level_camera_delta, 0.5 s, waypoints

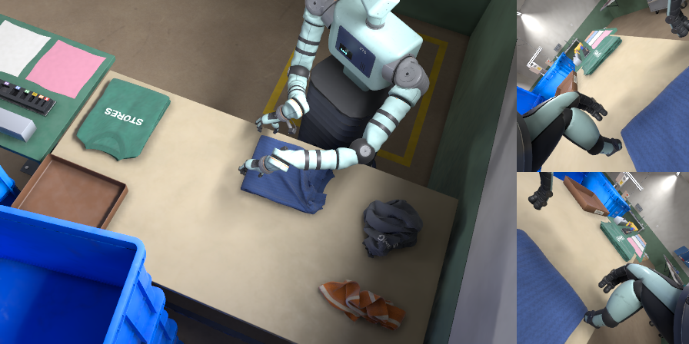R 120 1748 1123, 0 100 0, -98 0 19, 44, tips 12 11 104, 18 68 105, 3 67 105. L 61 1747 929, 0 100 0, 96 0 -27, 44, tips 13 -11 105, 18 -68 106, 4 -68 105. Base. Camera 2671, 4 88 47, 100 -5 0

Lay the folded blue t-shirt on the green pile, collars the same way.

R498501500500500500501t500500500i500500500m500500501 L498501500500500500499t500500500i500500500m500500500 B499502493
